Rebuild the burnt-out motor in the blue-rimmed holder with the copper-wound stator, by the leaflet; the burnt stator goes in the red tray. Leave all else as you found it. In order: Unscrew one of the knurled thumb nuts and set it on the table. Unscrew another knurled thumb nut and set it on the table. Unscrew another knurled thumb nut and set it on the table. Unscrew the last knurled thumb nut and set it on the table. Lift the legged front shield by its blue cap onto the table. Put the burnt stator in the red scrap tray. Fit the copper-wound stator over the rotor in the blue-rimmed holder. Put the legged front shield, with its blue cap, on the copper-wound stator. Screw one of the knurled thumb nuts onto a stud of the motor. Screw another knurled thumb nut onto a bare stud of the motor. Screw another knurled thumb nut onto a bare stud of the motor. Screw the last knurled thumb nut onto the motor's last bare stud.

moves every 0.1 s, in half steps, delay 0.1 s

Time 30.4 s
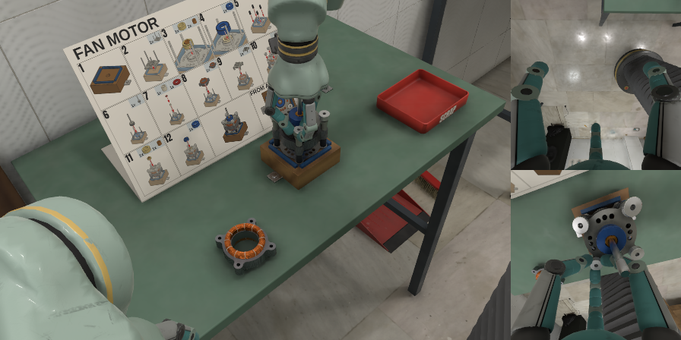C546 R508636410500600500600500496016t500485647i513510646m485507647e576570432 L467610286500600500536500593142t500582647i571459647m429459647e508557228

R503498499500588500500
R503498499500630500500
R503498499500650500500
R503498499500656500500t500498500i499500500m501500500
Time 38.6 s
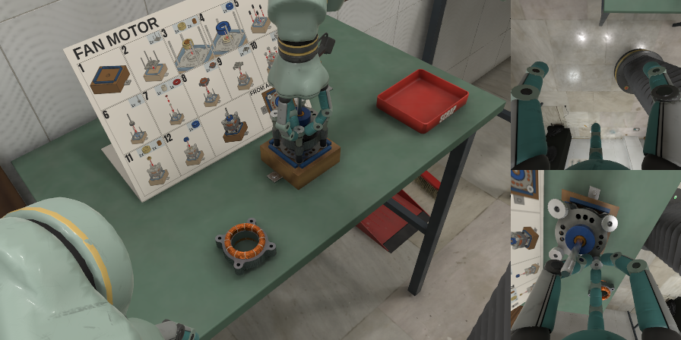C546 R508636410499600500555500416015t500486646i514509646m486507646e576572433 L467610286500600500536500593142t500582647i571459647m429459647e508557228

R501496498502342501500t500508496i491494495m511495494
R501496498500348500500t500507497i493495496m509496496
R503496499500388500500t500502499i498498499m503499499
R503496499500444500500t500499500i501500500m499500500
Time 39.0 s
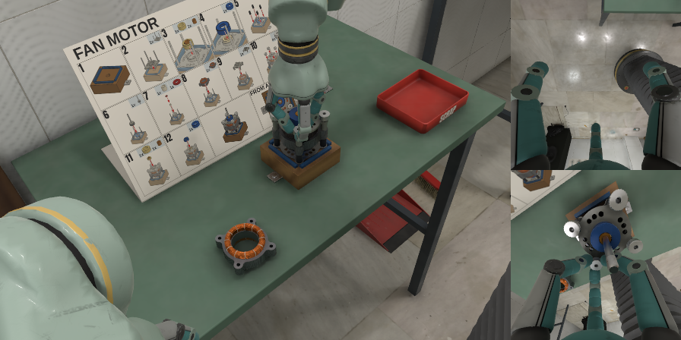C546 R508636409500600500599500484015t500486646i513509646m485507646e576570432 L467610286500600500536500593142t500582647i571459647m429459647e508557228

R503496499500522500500t500498500i502501500m498501500
R503496499500586500500
R503498499500630500500
R503498499500650500500
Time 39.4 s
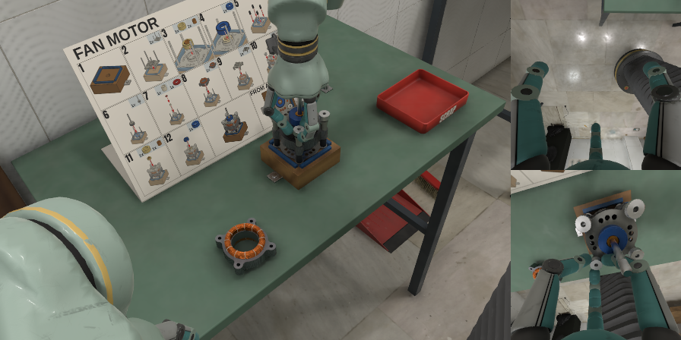C546 R508636409500600500598500482019t500484646i515510646m483507647e576570432 L467610286500600500536500593142t500582647i571459647m429459647e508557228

R503498499500658500500t500499500m501500500
R503498499500652500500t500504500i499498501m504500500
R503498499500612500500i498497501m505499500
R503498499500556500500t500504500i497497500m505499500
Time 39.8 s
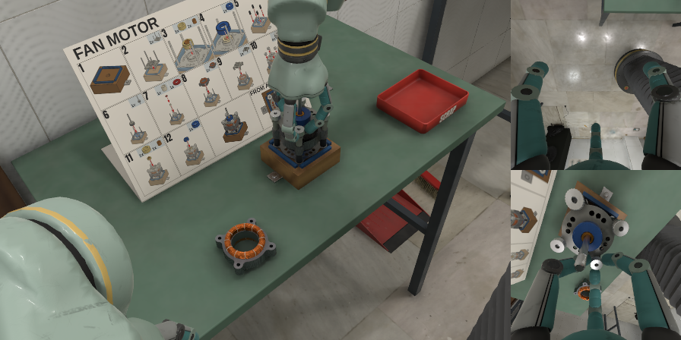C546 R508636410500600500545500411017t500485647i515509647m485508647e576573433 L467610286500600500536500593142t500582647i571459647m429459647e508557228

R503498499500478500500t500502499i497499499m503498499
R504498500500412500500t500505497i492497496m506495496
R504498500500368500500t500509495i488494493m511493493
R503498499500350500500t500509495i488493493m512494493
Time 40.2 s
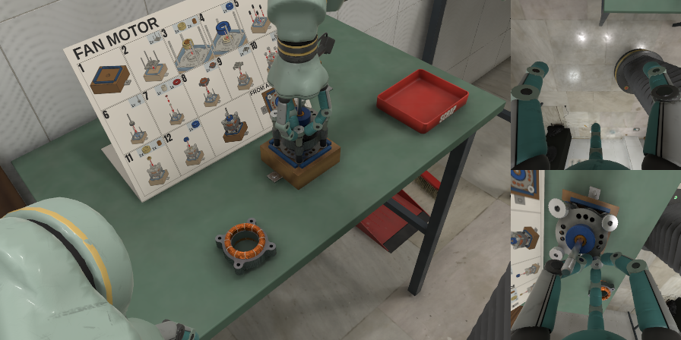C546 R508636409500600500555500417015t500486646i514509646m486507647e576572432 L467610286500600500536500593142t500582647i571459647m429459647e508557228

R503498499500344500500i490492494m513495493
R503496499502350501500t500507497i493494496m510496495
R504496500502388501500t500502499i497498499m503499499
R504496500500444500500t500499500i500501500m499500500
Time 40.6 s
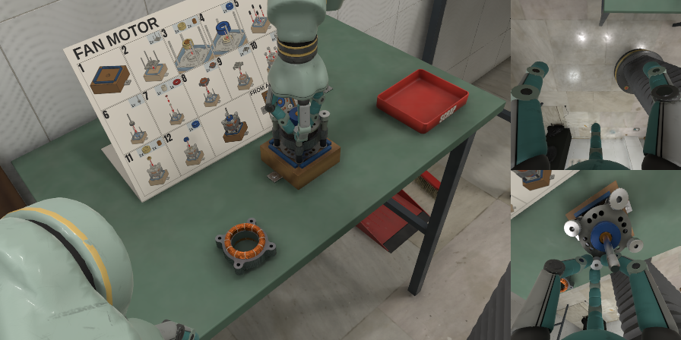C546 R508636409500600500599500484014t500486646i513509646m486506646e576569432 L467610285500600500536500593142t500582647i571459647m429459647e508557228

R502498501499522502500t500498500i502501500m498501500
R502498501499586502500
R503498499499630502500
R503498499498650499500i499500500
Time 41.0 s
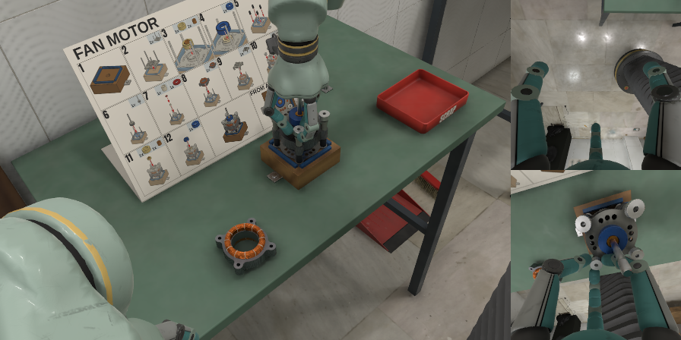C546 R508636409499600500598501482019t500484646i515510646m483507647e576570432 L467610285500600500536500593142t500582647i571459647m429459647e508557228

R503498499498658499500
R503498499498652499500t500504500i498497500m504500500
R503498499500612500500i497496500m505499500
R503496499500556500500t500500501i497497500m505499500
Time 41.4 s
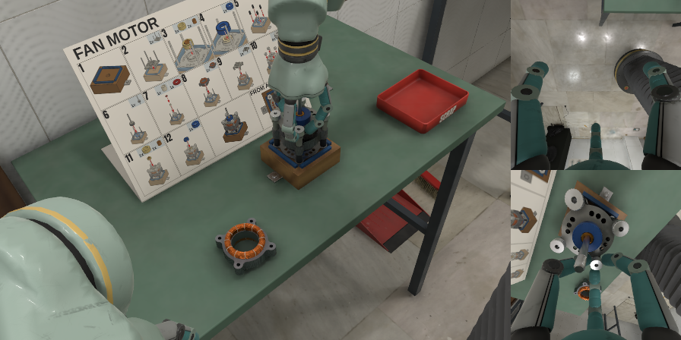C546 R508636409499600500553500415018t500484646i514510646m484507647e576573433 L467610286500600500536500593142t500582647i571459647m429459647e508557228

R504498498500478500500t500502499i497499499m502499499
R503498499500412500500t500506497i492497496m506496496
R503498499502368501500t500510495i488494493m511494493
R503498499502350501500t500510495i488492493m513495493
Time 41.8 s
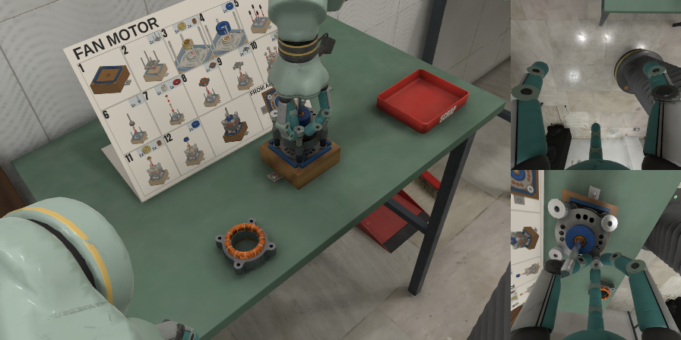C546 R508636409500600500555500416015t500485647i513509647m486506646e576572433 L467610286500600500536500593142t500582647i571459647m429459647e508557228

R503496499502344501500
R503496499500348500500t500507497i492494496m510497496
R503496499500388500500t500502499i497498499m503499499
R504496500500444500500t500499500i501500500m499500500
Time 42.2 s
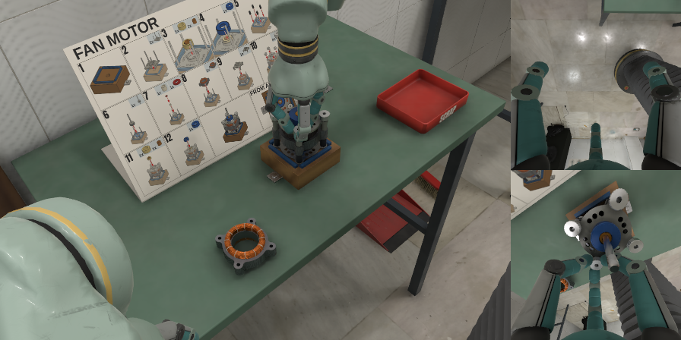C546 R508636409499600500597500475014t500486646i513509646m486506646e576570432 L467610286500600500536500593142t500582647i571459647m429459647e508557228

R504496500500522500500t500498500i502501500m498501500
R503498499500588500500t500498500
R503498499500630500500
R503498499500650500500
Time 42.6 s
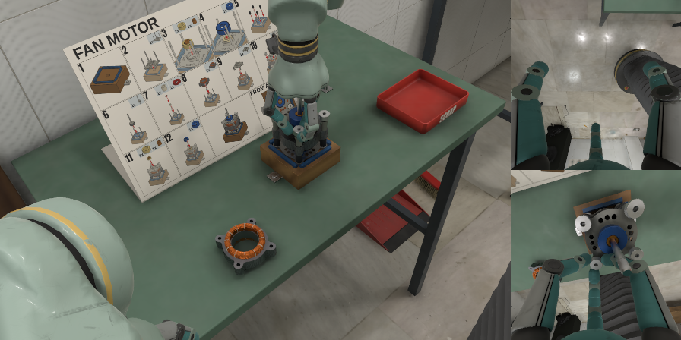C546 R508636409500600500596500473019t500483647i515510647m484506646e576570432 L467610286500600500536500593142t500582647i571459647m429459647e508557228

R503498499500656500500
R503498499500652500500t500504500i497497500m505500500
R503498499500612500500t500505500i496496500
R502498501500556500500t500500499m505499500
